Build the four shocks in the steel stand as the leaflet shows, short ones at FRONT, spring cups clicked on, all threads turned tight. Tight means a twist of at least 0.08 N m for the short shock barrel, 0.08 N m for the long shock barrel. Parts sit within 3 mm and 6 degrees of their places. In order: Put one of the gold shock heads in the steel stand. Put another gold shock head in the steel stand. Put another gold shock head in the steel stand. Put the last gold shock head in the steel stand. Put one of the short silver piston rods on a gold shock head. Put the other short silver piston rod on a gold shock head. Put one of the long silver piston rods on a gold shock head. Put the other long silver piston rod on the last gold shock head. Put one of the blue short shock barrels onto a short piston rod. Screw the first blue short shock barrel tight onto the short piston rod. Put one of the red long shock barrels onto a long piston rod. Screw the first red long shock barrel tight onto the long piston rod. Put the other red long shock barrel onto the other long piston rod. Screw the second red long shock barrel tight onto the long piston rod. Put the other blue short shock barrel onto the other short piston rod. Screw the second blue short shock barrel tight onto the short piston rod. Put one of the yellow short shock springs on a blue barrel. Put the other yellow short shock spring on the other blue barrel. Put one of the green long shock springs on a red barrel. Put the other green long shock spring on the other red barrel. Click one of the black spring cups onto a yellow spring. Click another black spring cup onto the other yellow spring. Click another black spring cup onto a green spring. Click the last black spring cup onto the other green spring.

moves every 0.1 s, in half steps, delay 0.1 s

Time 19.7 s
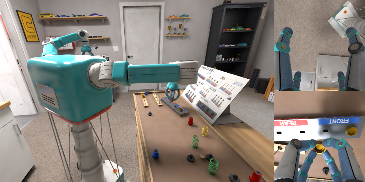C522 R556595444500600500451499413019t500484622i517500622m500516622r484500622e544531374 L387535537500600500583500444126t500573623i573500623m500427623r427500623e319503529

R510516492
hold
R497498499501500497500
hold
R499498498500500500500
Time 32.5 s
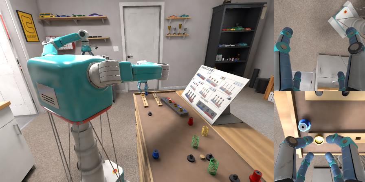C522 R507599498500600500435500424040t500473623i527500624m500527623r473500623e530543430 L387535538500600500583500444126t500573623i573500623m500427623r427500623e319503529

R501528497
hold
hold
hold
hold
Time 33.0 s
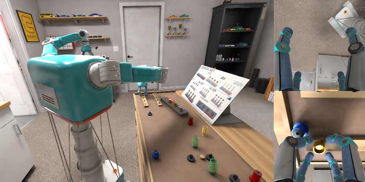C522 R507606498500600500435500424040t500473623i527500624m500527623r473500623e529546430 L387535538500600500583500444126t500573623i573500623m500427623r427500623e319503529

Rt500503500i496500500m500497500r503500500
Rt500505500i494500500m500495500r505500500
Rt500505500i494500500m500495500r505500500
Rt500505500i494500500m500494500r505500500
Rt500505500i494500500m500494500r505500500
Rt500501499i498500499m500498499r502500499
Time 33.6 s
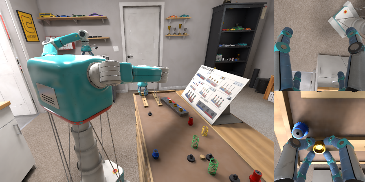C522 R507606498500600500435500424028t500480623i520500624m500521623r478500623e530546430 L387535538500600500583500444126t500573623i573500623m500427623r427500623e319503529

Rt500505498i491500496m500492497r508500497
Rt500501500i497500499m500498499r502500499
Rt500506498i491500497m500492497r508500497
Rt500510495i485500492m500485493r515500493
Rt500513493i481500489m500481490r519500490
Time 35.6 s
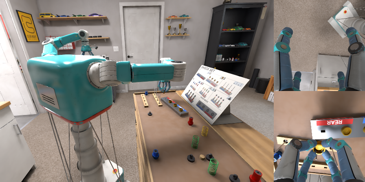C522 R548592474500600500450500414019t500484622i515500622m500516622r483500622e543535402 L387535537500600500583500444126t500573623i573500623m500427623r427500623e319503529

R510540492499492498500
R501522497
R499506498500498500500
hold
hold
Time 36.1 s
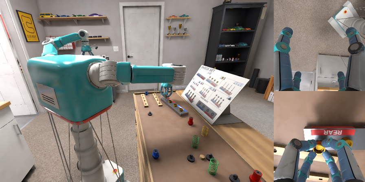C522 R551600472500600500454500411019t500484622i515500622m500516622r483500622e543539401 L387535538500600500583500444126t500573623i573500623m500427623r427500623e319503529

hold
hold
hold
R497496499
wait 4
R500498500
R500502500
R499506498
R499508498
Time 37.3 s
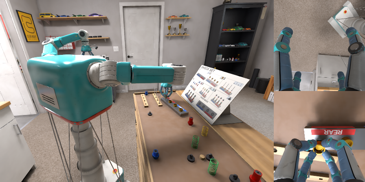C522 R551600472500600500454500411019t500484622i515500622m500516622r483500622e543539401 L387535538500600500583500444126t500573623i573500623m500427623r427500623e319503529

R497508499
R497508499
R499508498
R499508498
R499508498
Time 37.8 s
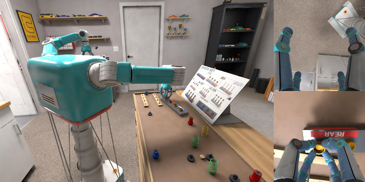C522 R551603472500600500454500411019t500484622i515500622m500516622r483500622e543541401 L387535538500600500583500444126t500573623i573500623m500427623r427500623e319503529

R499504498
hold
R497498499
hold
Rt500510496i484500492m500485493r515500493
Rt500504498i493500497m500494497r506500497
R499496498t500499500i501500500m500501500r499500500
R499494498t500498500i502500500m500502500r498500500
R500490500t500497500i503500500m500503500r497500500
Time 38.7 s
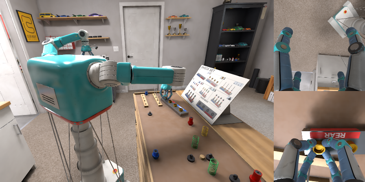C522 R551604472500600500454500411022t500482622i517500623m500517622r482500622e543542401 L387535538500600500583500444126t500573623i573500623m500427623r427500623e319503529

R500464500t500497500i503500500m500503500r497500500
R497432499
R487420500500506500500t500498500i504500500m500503500r498500500
R475428500500516500500t500498500i504500500m500503500r498500500
R460436501500520500500
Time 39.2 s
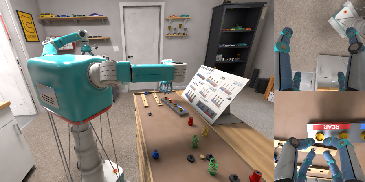C522 R549591472500600500451500413029t500479622i521500623m500521622r478500622e544536401 L387535538500600500583500444126t500573623i573500623m500427623r427500623e319503529

R451440504500520500500t500498501m500502501r498500501
R446452503500520500500
R444466502500518500500
R460508501501512502500
R484560501
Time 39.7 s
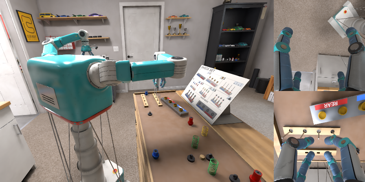C522 R536579473501600500436501423034t500476623i523500623m500524623r476500623e544531401 L387535538500600500583500444126t500573623i573500623m500427623r427500623e319503529

R497584499
R499582498
R499562498
R499544498
R499522498
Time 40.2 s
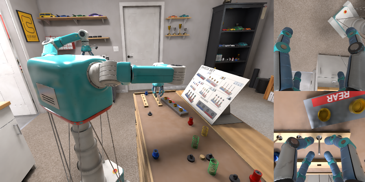C522 R535599473499600500435500424034t500476623i523500623m500524623r476500623e543540402 L387535538500600500583500444126t500573623i573500623m500427623r427500623e319503529

hold
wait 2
Rt500503500i498500500m500497500r503500500
Rt500506500i496500500m500495500r505500500
Ri496500500m500494500r505500500
Rt500506500i495500500m500494500r506500500
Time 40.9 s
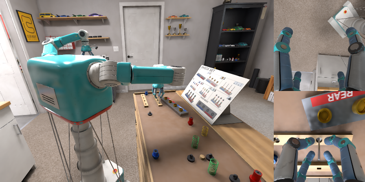C522 R535601473500600500435500424029t500479623i522500623m500522623r478500623e543541402 L387535538500600500583500444126t500573623i573500623m500427623r427500623e319503529

Rt500506500i495500500m500494500r506500500
Rt500506500i495500500m500494500r506500500
Rt500506500i495500500m500494500r506500500
Rt500506500i495500500m500494500r506500500
Rt500506499i495500500m500494499r506500499
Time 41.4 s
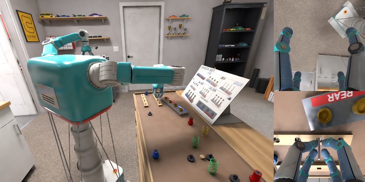C522 R535601473500600500435500424012t500488624i515500623m500513624r486500624e543541402 L387535538500600500583500444126t500573623i573500623m500427623r427500623e319503529

Rt500506499i495500500m500493499r506500499
Rt500505500i495500500m500494500r506500500
Rt500499500i494500500m500499500r506500500
Rt500500499i494500499r506500499
Rt500502499m500498498r504500498
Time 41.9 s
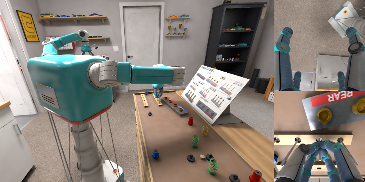C522 R535601473500600500435500424002t500493624i510500624m500508625r492500625e543541402 L387535538500600500583500444126t500573623i573500623m500427623r427500623e319503529

Rt500508497i493500496m500489495r508500495
Rt500512494i487500492m500483491r515500491
R500496500t500512493i486500491m500483490r516500490
R500474500
R499446498t500511494i487500492r515500491
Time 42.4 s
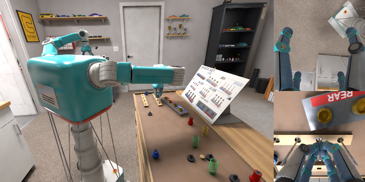C522 R535601473500600500435500424000t500495623i507500623m500507624r494500624e543541402 L387535538500600500583500444126t500573623i573500623m500427623r427500623e319503529

R511432477499498498500e508460478
R527434453500494500500e511456450
R542454429500490500500
R552478415500490500500
R556494410498490501500
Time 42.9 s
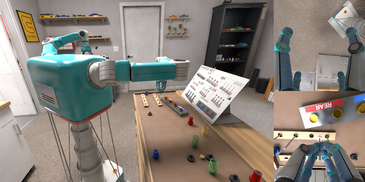C522 R542587462500600500439500420000t500495624i507500623m500507624r494500624e545531388 L387535538500600500583500444126t500573623i573500623m500427623r427500623e319502529

R556496410500490500500
R554500410500490500500
R554504410500490500500
R552508415500490500500
R547508421500490500500
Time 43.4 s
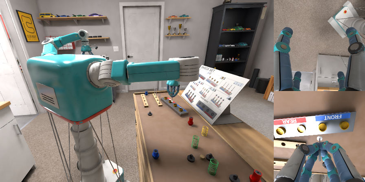C522 R556587440500600500446500416000t500495624i507500623m500507624r494500624e544526370 L387535537500600500583500444126t500573623i573500623m500427623r427500623e319502529

R537512439498490501500
R524518458498492501500
R512514479500494500500
hold
hold
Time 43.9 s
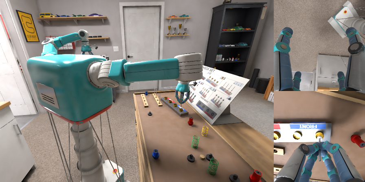C522 R565591426500600500453500411000t500495624i507500623m500507624r494500624e541523360 L387535538500600500583500444126t500573623i573500623m500427623r427500623e319502529

R498498501
R498502501
R500506500
R500508500
R498506501
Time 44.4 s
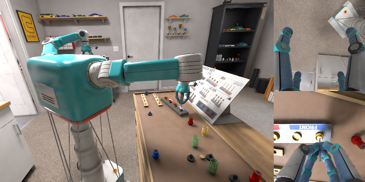C522 R565592426500600500454500411000t500495624i507500623m500507624r494500624e541523360 L387535538500600500583500444126t500573623i573500623m500427623r427500623e318502529

R498506501
R499508498
R499508498
R499506498
hold
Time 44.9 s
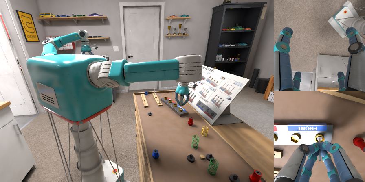C522 R564595427500600500454500411000t500495624i507500623m500507624r494500624e541524361 L387535537500600500583500444126t500573623i573500623m500427623r427500623e318502529

Rt500512492i486500491m500482489r516500490
Rt500514491i484500489m500480487r518500488
Rt500515490i482500488m500478486r520500487
Rt500513492i485500490m500481488r517500489
Rt500505497i493500497m500492496r507500496
Rt500499500i501500500m500501500r499500500
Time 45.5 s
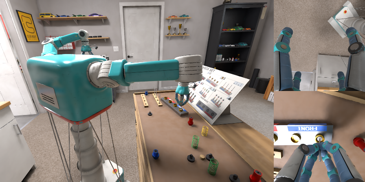C522 R564595427500600500454500411000t500495623i506500623m500507624r495500623e541524361 L387535538500600500583500444126t500573623i573500623m500427623r427500623e318502529

Rt500498500i502500500m500502500r498500500
Rt500497500i503500500m500503500r497500500
Rt500496500i504500500m500504500r496500500
Rt500494500i505500500m500505500r494500500
Rt500496500i503500500m500503500r496500500
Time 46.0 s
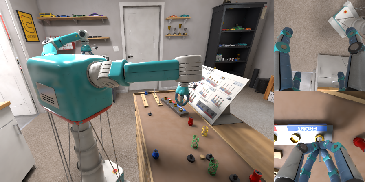C522 R564595427500600500454500411005t500491623i510500623m500510624r491500624e541524361 L387535538500600500583500444126t500573623i573500623m500427623r427500623e318502529

R500498500m500502499
Rm500500499
hold
hold
R497492499t500496500i504500500m500504500r496500500
R497486499
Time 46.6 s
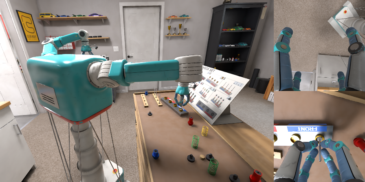C522 R565595427500600500454500411012t500487623i513500623m500513623r487500624e541524361 L387535538500600500583500444126t500573623i573500623m500427623r427500623e318502529

R499472498
R500458500
R500434500
R496420506
R483434537500504500500
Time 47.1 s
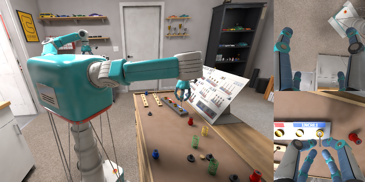C522 R565584427500600500454500411020t500483623i516500623m500516623r484500624e540521360 L387535538500600500583500444126t500573623i573500623m500427623r427500623e319502529

R469460571500508500500
R461480593500508500500
R457488599500508500500e518520587
R457492599500508500500
R454492597500508500500
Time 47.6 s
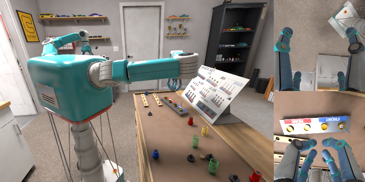C522 R556576448500600500448500415020t500483623i516500623m500517623r483500624e544524374 L387536538500600500583500444126t500573623i573500623m500427623r427500623e319502529

R454492597500508500500
R457494599500508500500
R457494599502510499500
R456492597502510499500
R456490597500508500500
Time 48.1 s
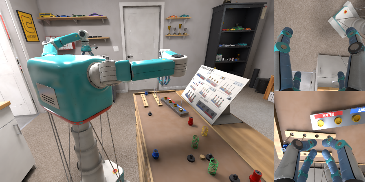C522 R544575475500600500441500419020t500483623i516500623m500517623r483500624e544528401 L387535538500600500583500444126t500573623i573500623m500427623r427500623e319503529

R456494597499508498500
R456502595501508497500
R461516585502508499500
R477550552
R492582515
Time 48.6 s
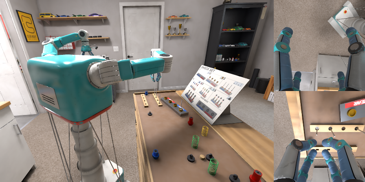C522 R533577500500600500435499424020t500483623i516500623m500517623r483500624e534530427 L387535538500600500583500444126t500573623i573500623m500427623r427500623e319503529

R499594498
R499588496
R499566498
R499544498
R499520498
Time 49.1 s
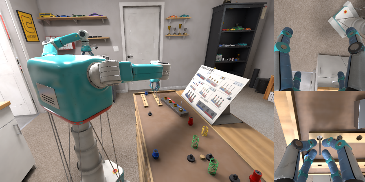C522 R533599501500600500435500424020t500483623i516500623m500517623r483500624e531541429 L387535538500600500583500444126t500573623i573500623m500427623r427500623e319503529

hold
hold
Rt500505500i496500500m500496500r505500500
Rt500506500i495500500m500495500r506500500
Rt500506500i495500500m500495500r506500499
Rt500506500i494500500m500495500r507500499
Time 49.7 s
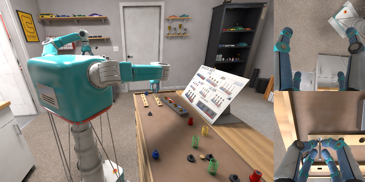C522 R533601501500600500435500424014t500487624i514500623m500514623r486500624e531542429 L387535538500600500583500444126t500573623i573500623m500427623r427500623e319503529

Rt500506500i494500500m500495500r506500500
Rt500506500i494500500m500495500r505500500
R499492498t500505499i494500499m500494499r506500499
R499470498t500502499i494500499m500496499r505500499
R501444496t500506496i491500495m500491495r509500495
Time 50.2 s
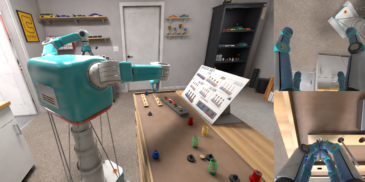C522 R533601500500600500435500424001t500494624i508500624m500509624r493500624e531542429 L387535538500600500583500444126t500573623i573500623m500427623r427500623e319503529

R508422478500496500500t500511493i484500490m500484490r516500490
R517414456500492500500t500515491i479500485m500479486r521500485
R527422436500492500500i480500486
R535440423500492500500t500512492m500479486
R540476411500492500500i481500487m500480486
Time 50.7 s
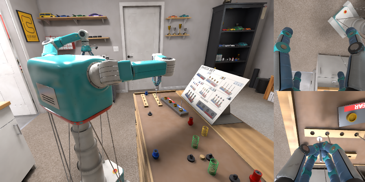C522 R537582492500600500438500421000t500496623i506500623m500508624r494500623e537533420 L387535538500600500583500444126t500573623i573500623m500427623r427500623e319503529

R544504403498492501500
R545518401498492501500
R545520401500492500500
R543520401501492502500
R543520401499492503500
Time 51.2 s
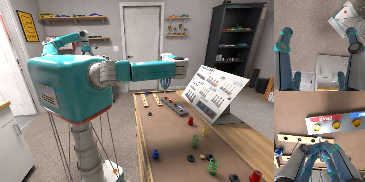C522 R549583467501600500445501417000t500496623i506500623m500508623r495500623e545531395 L387535538500600500583500444126t500573623i573500623m500427623r427500623e319503529

R542520406498490501500
R539520413500490500500
R529522435500492500500
R518524458500494500500
R508514480500496500500
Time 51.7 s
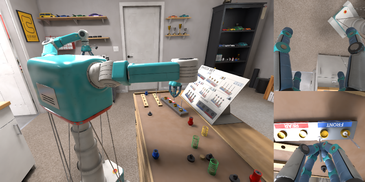C522 R559589444500600500452500412000t500496623i506500623m500508623r495500623e544528374 L387535537500600500583500444126t500573623i573500623m500427623r427500623e319503529

R502504493
Rt500512493i481501486r519501486
Ri481501486m500479486r519501486
Ri481501486r520501486
R500500500i481501487r519501487
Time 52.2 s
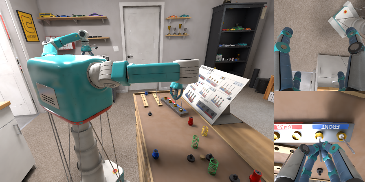C522 R560591441500600500453500412000t500496623i506500623m500508623r495500623e544528372 L387535538500600500583500444126t500573623i573500623m500427623r427500623e319503529

R501504502i481501487r519501487
R500508500i481502487r519502487
R500508500i481502487r519502487
R500506500i481502487r519502487
R500506500i481502487r519502487
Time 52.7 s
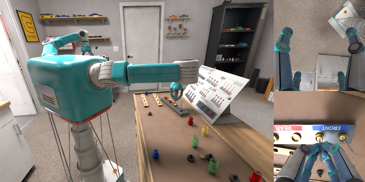C522 R560593442500600500453500412000t500496623i506500623m500508623r494500623e544529372 L387535538500600500583500444126t500573623i573500623m500427623r427500623e319503529

R497506499i481502487r519502487
R497506499i481502487r519502487
Ri481502487r519502487
R499500498i481502487r519502487
Ri481502487r519502487
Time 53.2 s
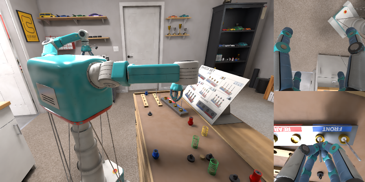C522 R560595442500600500453500412000t500496623i506500623m500508623r494500623e544530372 L387535538500600500583500444126t500573623i573500623m500427623r427500623e319503529

Ri481502487r519502487
Rt500509495i486502491m500484490r515502491
Rt500503498i495501497m500494497r505501497
Rt500499500i501500500m500501500r499500500
Rt500498500i502500500m500502500r498500500
Rt500497500i503500500m500503500r497500500
Rt500496500i504500500m500504500r496500500
Rt500494500i505500500m500505500r495500500
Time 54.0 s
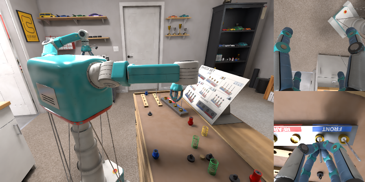C522 R560595442500600500453500412004t500494623i508500623m500511624r492500623e544530372 L387535538500600500583500444126t500573623i573500623m500427623r427500623e319503529

Rt500495500m500502500
Ri502500500m500500499
Rm500499500
hold
hold
R500492500t500496500i504500500m500503500r496500500
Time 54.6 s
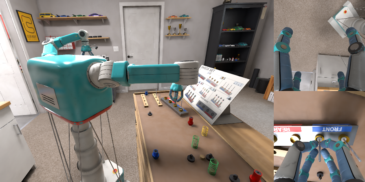C522 R560595442500600500453500412012t500488623i513500623m500513623r487500623e544530372 L387535538500600500583500444126t500573623i573500623m500427623r427500623e319503529

R500486500
R499472498
R499456498m500502500
R500434500t500499500
R495420504
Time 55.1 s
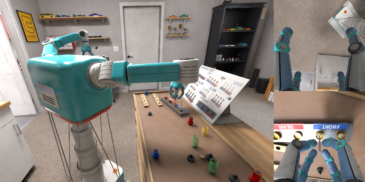C522 R560588442500600500453500412019t500484623i516500623m500516623r484500623e544528372 L387535538500600500583500444126t500573623i573500623m500427623r427500623e319503529

R469434521500508500500
R442458540500516500500
R425476554500518500500
R422488558500520500500
R424500557500520500500
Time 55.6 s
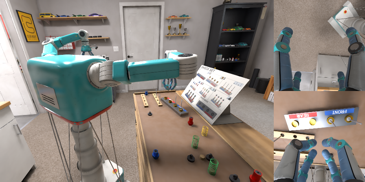C522 R548576451500600500444500417020t500483623i516500623m500517623r483500623e545525378 L387535538500600500583500444126t500573623i573500623m500427623r427500623e319503529

R430514551500518500500e501510554
R458548531500512500500
R486578509
R499592498
R499582498
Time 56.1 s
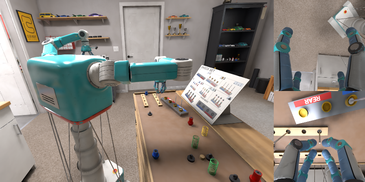C522 R536588460500600500435500424020t500483623i516500623m500517623r483500623e545531389 L387535538500600500583500444126t500573623i573500623m500427623r427500623e319502529

R497560499
R499540498
R499520498
R499504498
hold
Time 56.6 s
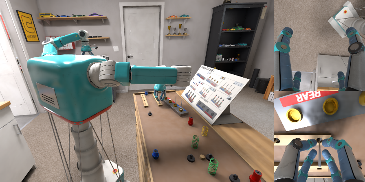C522 R536601460500600500435500424020t500483623i516500623m500517623r483500623e545538389 L387535538500600500583500444126t500573623i573500623m500427623r427500623e319502529

R499496498
Rt500504500i496500500m500495500r504500500
Rt500505500i495500500r505500500
Rt500505500m500494500r505500500
Rt500505500i495500500m500494500r506500500
Rt500505500i495500500m500494500r506500500
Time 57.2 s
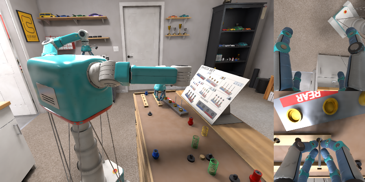C522 R536601460500600500435500424010t500488623i512500623m500512624r488500623e545538389 L387535538500600500583500444126t500573623i573500623m500427623r427500623e319502529

Rt500505500i495500500m500494500r506500500
Rt500505500i494500500m500494500r506500500
Rt500505500i494500500m500494499r506500499
Rt500503498i495500497m500494496r506500497
Rt500508495i488500492m500486491r513500492
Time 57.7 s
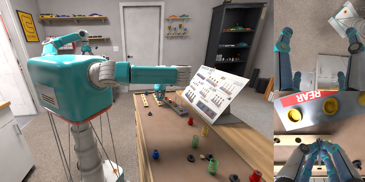C522 R536601460500600500435500424001t500493625i507500625m500507625r493500625e545538389 L387535538500600500583500444126t500573623i573500623m500427623r427500623e319502529

Rt500513490i482500486m500480485r519500486
Rt500514491i481500487m500479486r520500486
R499492498t500513491m500480486
R499470498r519500487
R504446499500498500500
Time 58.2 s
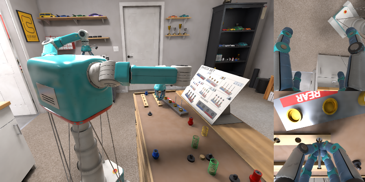C522 R536600460500600500435500424000t500494623i506500623m500506623r495500623e545538389 L387535538500600500583500444126t500573623i573500623m500427623r427500623e319502529

R530444494500492500500
R559456489500484500500
R575472485500480500500
R571486487500480500500
R552500491500480500500
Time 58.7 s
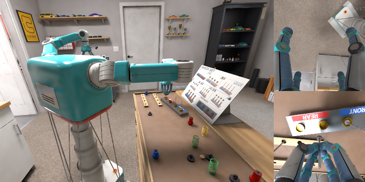C522 R549589458500600500445500417000t500494622i506500623m500506623r495500623e545532386 L387535537500600500583500444126t500573623i573500623m500427623r427500623e319502529

R532510494500482500500
R515508495500490500500
hold
hold
hold
R500500500
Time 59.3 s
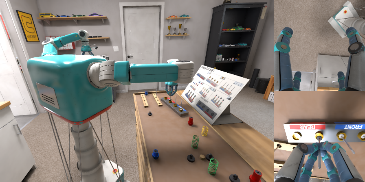C522 R555591457500600500453500412000t500494622i506500623m500506623r495500623e545532385 L387535538500600500583500444126t500573623i573500623m500427623r427500623e319502529

R500504500
R497506499
R497506499
R498506501
R500506500
